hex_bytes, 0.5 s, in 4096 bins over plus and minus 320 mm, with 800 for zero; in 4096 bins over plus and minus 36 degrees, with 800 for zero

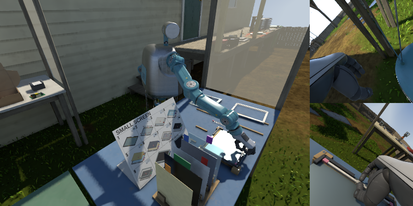R 449 667 584, 7 99 7, 66 1 -75, 0, tips 17 35 106, 19 55 108, 6 44 63. L 45 986 1636, 0 100 0, -100 0 -6, 40, tips 15 -19 125, 21 -75 125, 4 -75 126. Base. Camera 1552, -2 50 87, 100 4 0

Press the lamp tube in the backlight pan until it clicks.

8028017FD800800800EDB7FD7EC8007F982D7FA8007F683B800800800800800800933800800800800800800800800800800800800
